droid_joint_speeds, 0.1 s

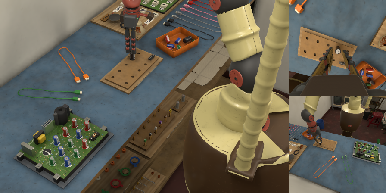R joints 31 37 27 73 0 42 -46, 604 -344 850, 0 0 -100, 26 -97 0, 35. Torso joints 245. Camera -86 982 1961, 31 -66 -69, -90 -44 1

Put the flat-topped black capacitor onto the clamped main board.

[0.00, 0.13, 0.02, -0.08, 0.00, -0.08, 0.00, 0.74, 0.000]
